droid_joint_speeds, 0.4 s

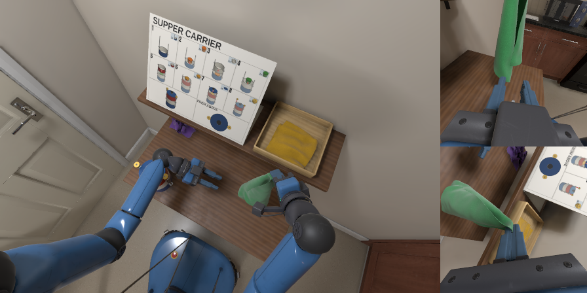R joints 0 9 135 24 -102 56, 526 -125 434, 60 41 -69, 41 58 70, 2. L joints 6 2 86 70 -87 -91, 472 44 219, 13 -93 -34, -99 -13 0, 31. Torso joints 841. Base. Camera 293 -51 1037, 36 17 -92, 47 -88 2

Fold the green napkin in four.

[0.00, 0.00, 0.00, 0.00, 0.00, 0.00, 0.97, 0.00, 0.00, 0.00, 0.00, 0.00, 0.00, 0.67, 0.000, 0.000, 0.000, 0.000]
